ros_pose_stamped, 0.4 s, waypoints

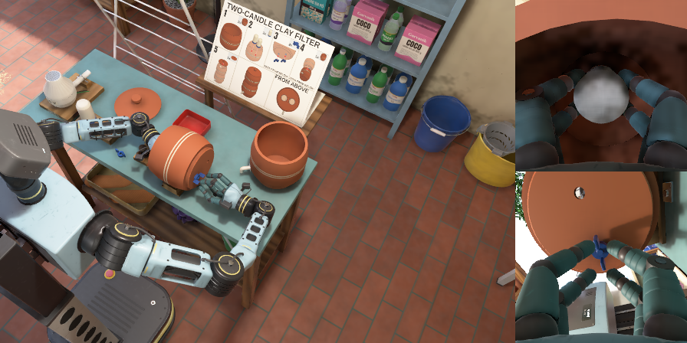R 450 -223 930, 0 100 0, -31 -1 -95, 11, tips 19 -14 131, 19 14 131, -19 14 131, -19 -14 131. L 450 -103 931, -30 -95 -4, 14 0 -99, 33, tips 19 25 130, 19 -24 130, -19 -25 130, -19 25 130. Base. Camera -137 -693 2194, 48 23 -85, 52 -85 6
right_pose: {position: {x: 0.4498, y: -0.2226, z: 0.9297}, orientation: {x: -0.700, y: 0.110, z: 0.112, w: 0.697}}
right_gripper: {position: 0.0112}
right_thumb: {thumb_x: 0.0189, thumb_y: -0.0136, thumb_z: 0.1307}
right_index: {index_x: 0.0186, index_y: 0.0138, index_z: 0.1311}
right_middle: {middle_x: -0.0186, middle_y: 0.0138, middle_z: 0.1308}
right_ring: {ring_x: -0.0186, ring_y: -0.0136, ring_z: 0.1308}
left_pose: {position: {x: 0.4502, y: -0.1028, z: 0.9314}, orientation: {x: -0.156, y: -0.705, z: 0.690, w: 0.057}}
left_gripper: {position: 0.0327}
left_thumb: {thumb_x: 0.0187, thumb_y: 0.0246, thumb_z: 0.1299}
left_index: {index_x: 0.0186, index_y: -0.0243, index_z: 0.1301}
left_middle: {middle_x: -0.0186, middle_y: -0.0245, middle_z: 0.1301}
left_ring: {ring_x: -0.0186, ring_y: 0.0248, ring_z: 0.1303}
base: {forward: 0.0000, left: 0.0000, turn_left: 0.000}

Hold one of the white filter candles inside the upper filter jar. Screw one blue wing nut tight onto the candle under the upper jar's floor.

right_pose: {position: {x: 0.4495, y: -0.2033, z: 0.9293}, orientation: {x: -0.692, y: 0.152, z: 0.155, w: 0.688}}
right_gripper: {position: 0.0116}
right_thumb: {thumb_x: 0.0188, thumb_y: -0.0128, thumb_z: 0.1307}
right_index: {index_x: 0.0186, index_y: 0.0141, index_z: 0.1312}
right_middle: {middle_x: -0.0186, middle_y: 0.0133, middle_z: 0.1309}
right_ring: {ring_x: -0.0186, ring_y: -0.0139, ring_z: 0.1306}
left_pose: {position: {x: 0.4502, y: -0.1031, z: 0.9316}, orientation: {x: -0.156, y: -0.704, z: 0.690, w: 0.057}}
left_gripper: {position: 0.0176}
left_thumb: {thumb_x: 0.0179, thumb_y: 0.0030, thumb_z: 0.1226}
left_index: {index_x: 0.0216, index_y: 0.0117, index_z: 0.1121}
left_middle: {middle_x: -0.0156, middle_y: 0.0114, middle_z: 0.1112}
left_ring: {ring_x: -0.0156, ring_y: -0.0122, ring_z: 0.1103}
base: {forward: -0.0001, left: 0.0002, turn_left: 0.000}
